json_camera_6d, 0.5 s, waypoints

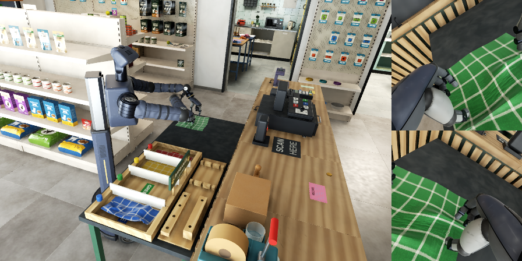R -50 -68 1952, 3 78 63, 94 19 -28, 25, tips 15 19 124, 15 74 125, 6 44 74, -9 41 66, -21 39 60. L -3 -141 2092, -11 94 32, -94 -20 26, 32, tips 15 -15 124, 15 -79 125, 7 -43 74, -10 -40 66, -21 -39 59. Base. Camera 929, 5 -87 -49
{"right": {"position": [-0.050, -0.068, 1.952], "rotation": [0.342, -0.597, 0.725, 0.939, 0.194, -0.283], "gripper": 0.025, "thumb": [0.015, 0.019, 0.124], "index": [0.015, 0.074, 0.125], "middle": [0.006, 0.044, 0.074], "ring": [-0.009, 0.041, 0.066], "little": [-0.021, 0.039, 0.060]}, "left": {"position": [-0.003, -0.141, 2.092], "rotation": [-0.313, 0.278, -0.908, -0.944, -0.198, 0.265], "gripper": 0.032, "thumb": [0.015, -0.015, 0.124], "index": [0.015, -0.079, 0.125], "middle": [0.007, -0.043, 0.074], "ring": [-0.010, -0.040, 0.066], "little": [-0.021, -0.039, 0.059]}, "base": [0.000, 0.000, 0.000]}

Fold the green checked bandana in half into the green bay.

{"right": {"position": [-0.033, -0.060, 1.948], "rotation": [0.366, -0.591, 0.719, 0.930, 0.206, -0.305], "gripper": 0.025, "thumb": [0.015, 0.019, 0.124], "index": [0.015, 0.075, 0.125], "middle": [0.006, 0.044, 0.075], "ring": [-0.009, 0.041, 0.066], "little": [-0.021, 0.038, 0.060]}, "left": {"position": [-0.003, -0.141, 2.092], "rotation": [-0.313, 0.279, -0.908, -0.944, -0.198, 0.265], "gripper": 0.032, "thumb": [0.015, -0.014, 0.125], "index": [0.015, -0.079, 0.125], "middle": [0.007, -0.043, 0.074], "ring": [-0.010, -0.040, 0.067], "little": [-0.021, -0.040, 0.059]}, "base": [0.000, 0.000, 0.000]}
